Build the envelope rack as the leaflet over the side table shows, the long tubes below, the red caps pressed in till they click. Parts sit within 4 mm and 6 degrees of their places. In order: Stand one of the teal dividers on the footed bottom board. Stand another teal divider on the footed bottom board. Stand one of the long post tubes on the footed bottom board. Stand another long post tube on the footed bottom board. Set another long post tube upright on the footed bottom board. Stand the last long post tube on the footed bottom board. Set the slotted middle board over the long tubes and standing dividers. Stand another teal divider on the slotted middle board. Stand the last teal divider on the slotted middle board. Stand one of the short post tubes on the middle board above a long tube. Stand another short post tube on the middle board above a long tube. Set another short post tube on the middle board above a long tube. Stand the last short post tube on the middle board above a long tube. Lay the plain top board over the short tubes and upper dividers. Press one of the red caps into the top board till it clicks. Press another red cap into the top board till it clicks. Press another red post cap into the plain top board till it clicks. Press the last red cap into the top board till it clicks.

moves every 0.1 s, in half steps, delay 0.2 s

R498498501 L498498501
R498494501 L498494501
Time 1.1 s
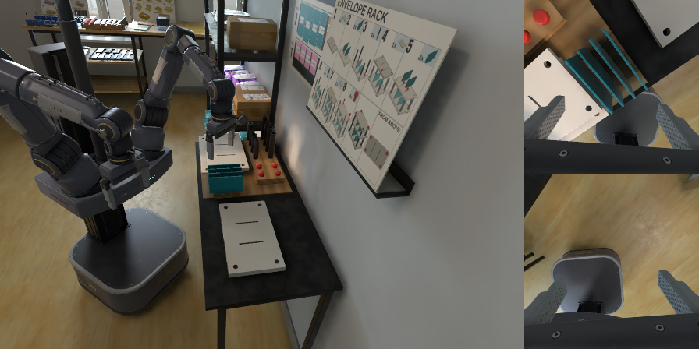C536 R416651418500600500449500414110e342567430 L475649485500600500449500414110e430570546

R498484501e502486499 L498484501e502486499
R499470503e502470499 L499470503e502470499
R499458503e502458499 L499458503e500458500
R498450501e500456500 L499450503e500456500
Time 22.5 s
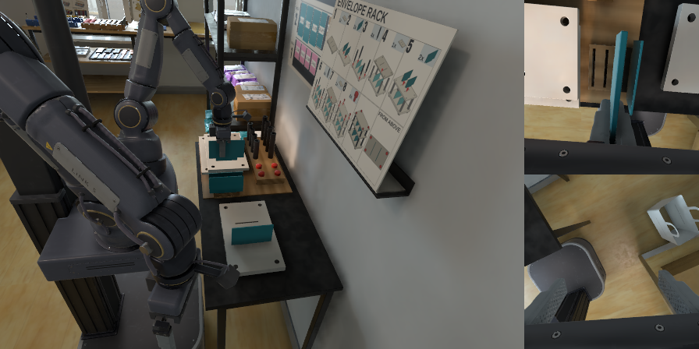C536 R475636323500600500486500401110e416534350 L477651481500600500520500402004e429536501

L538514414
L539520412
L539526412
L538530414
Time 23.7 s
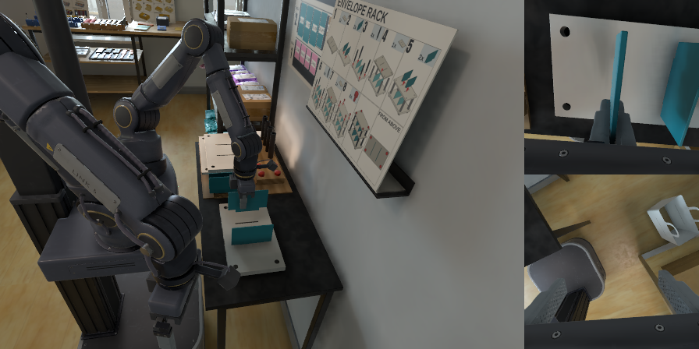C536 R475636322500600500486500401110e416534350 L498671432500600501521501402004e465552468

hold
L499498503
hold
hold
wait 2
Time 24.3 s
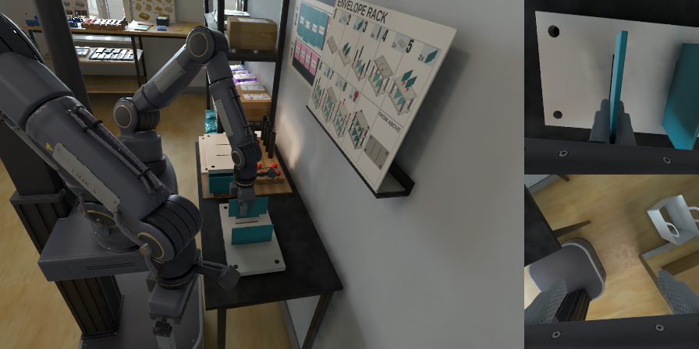C536 R475636322500600500486500401110e416534350 L499674432500600500521500402004e466554467

L497498503
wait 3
L498514501
L498528501500502500500
L499530503
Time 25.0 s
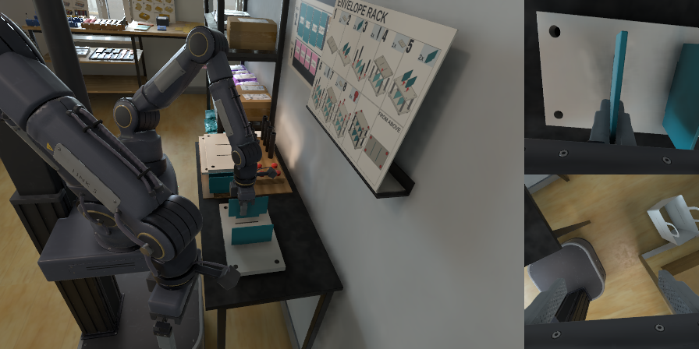C536 R475636322500600500486500401110e416534350 L499675432500600500521500402004e467554467

L497524503
L496522501
L496520501
L499514503
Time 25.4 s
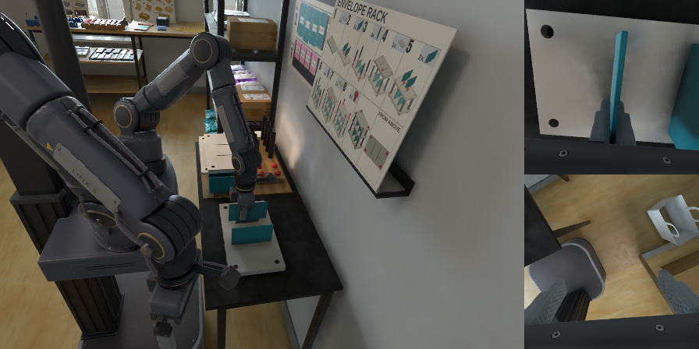C536 R475636322500600500486500401110e415534350 L499681432500600500520500402004e470558465

hold
hold
hold
hold
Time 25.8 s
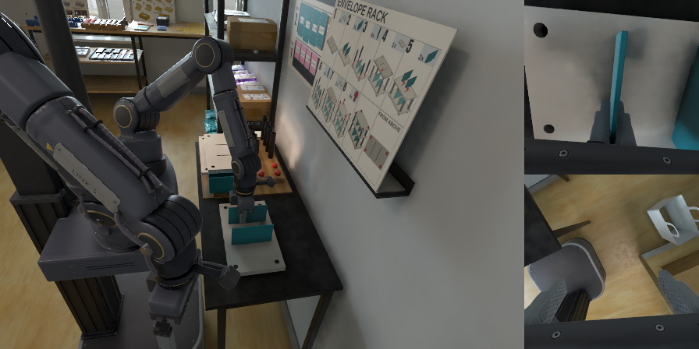C536 R475636322500600500486500401110e416534350 L499683432500600500520500402004e471559464

L496500501500500500537
hold
hold
hold
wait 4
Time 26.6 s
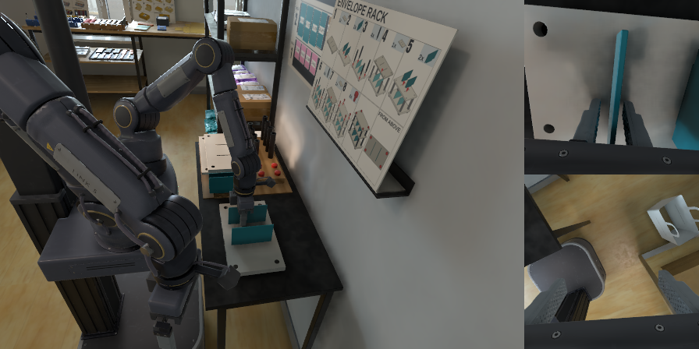C536 R475636322500600500486500401110e416534350 L498684432500600500520500402040e471559464

L501488502e499496511
L501468502e490484520
L498444501
L496420501
